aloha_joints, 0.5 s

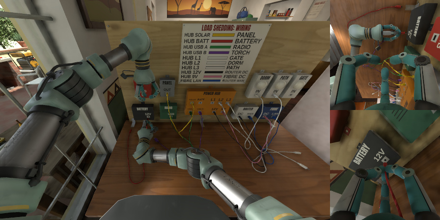R joints 57 -8 -96 61 -7 -89 -57, 669 123 95, 100 3 0, 0 -17 -99, 1, tips 0 -8 145, 8 4 145, -7 4 145. L joints 104 13 -78 60 148 -140 -47, 593 93 328, 0 0 -100, 86 51 0, 25, tips 0 21 132, 18 -10 133, -18 -10 132. Torso joints 358. Base. Head 0 36. Camera 115 1 608, 81 0 -59, 0 -100 0
[1.808, 0.227, -1.364, 1.041, 2.586, -2.446, -0.819, 0.18, 0.000, 0.021, 0.132, 0.018, -0.010, 0.133, -0.018, -0.010, 0.132, 0.999, -0.148, -1.680, 1.072, -0.124, -1.555, -0.998, 0.01, 0.000, -0.008, 0.145, 0.008, 0.004, 0.145, -0.007, 0.004, 0.145, 0.358, 0.000, 0.000, 0.000, 0.001, 0.628]

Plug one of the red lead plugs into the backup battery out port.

[1.808, 0.227, -1.364, 1.039, 2.586, -2.446, -0.820, 0.18, 0.000, 0.021, 0.132, 0.018, -0.010, 0.133, -0.018, -0.011, 0.132, 1.021, -0.180, -1.689, 0.967, -0.132, -1.482, -0.988, 0.02, 0.000, 0.005, 0.138, -0.009, -0.005, 0.133, 0.010, -0.006, 0.133, 0.358, 0.000, 0.000, 0.000, 0.002, 0.628]
